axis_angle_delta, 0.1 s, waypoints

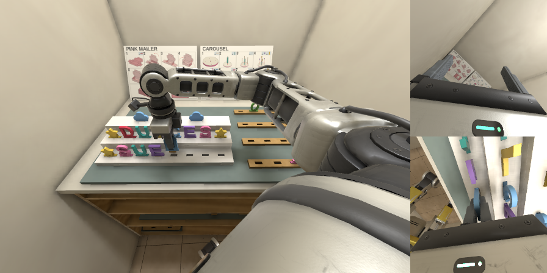R 423 -154 101, 0 0 -100, 79 -61 0, 9. L 458 84 763, 83 -54 -14, -38 -74 56, 110. Base. Head -38 44. Camera 105 -51 434, 57 -44 -69, -62 -79 0

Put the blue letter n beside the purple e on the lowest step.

right position: 0.0 0.0 -2.4; rotation: 0.59 -0.75 0.29 0.3; gripper: 0.0
left position: 0.0 0.0 0.0
base: 0.0 0.0 0.0
head: 0.3 -0.1
